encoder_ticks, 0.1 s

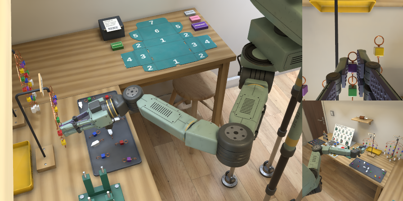R joints -54 97 92 116 -16 -61 -89, 905 -29 190, 98 0 -21, 0 100 0, 13. Torso joints 591. Base. Camera 813 715 983, -19 -68 -71, -95 30 -4
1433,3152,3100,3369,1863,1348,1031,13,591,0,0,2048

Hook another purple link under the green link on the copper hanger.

1436,3147,3104,3362,1869,1353,1030,9,590,0,0,2048
